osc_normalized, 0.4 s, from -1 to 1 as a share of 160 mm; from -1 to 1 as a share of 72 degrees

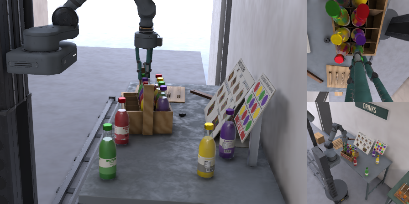R 444 227 176, 0 0 -100, -55 -83 0, 29. Base. Camera 660 -1590 660, -9 95 -31, 99 11 3

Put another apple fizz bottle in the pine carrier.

[0.003, -0.005, -0.024, 0.000, 0.000, 0.000, 1.00, 0.000, 0.000, 0.000]
